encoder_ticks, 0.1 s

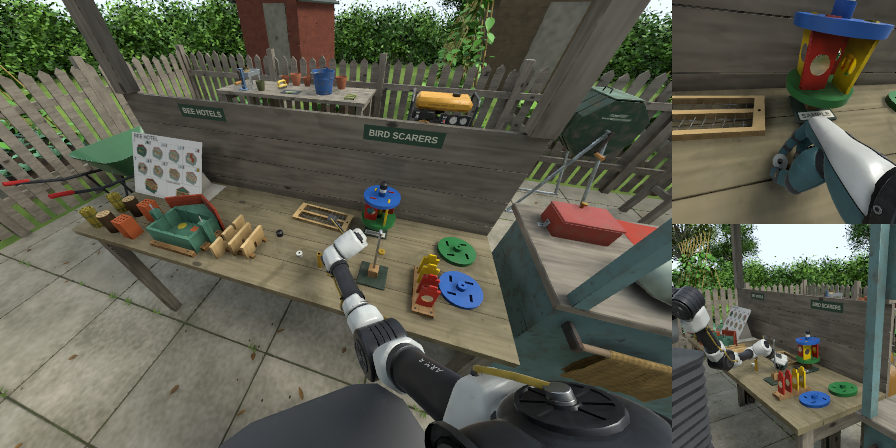R joints 31 -3 55 -34 -48 90, 655 -254 15, 45 22 -87, 43 -90 0, 9, tips 16 28 125, 16 60 126, 6 44 69, -10 40 60, -21 40 55. Torso joints 381. Base. Camera 81 -27 689, 70 -22 -68, -30 -95 0
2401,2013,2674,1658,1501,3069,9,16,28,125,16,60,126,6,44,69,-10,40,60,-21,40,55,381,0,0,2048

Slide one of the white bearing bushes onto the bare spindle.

2397,2011,2705,1668,1477,3050,0,16,44,120,17,46,121,6,44,66,-10,41,57,-21,41,53,381,0,0,2048
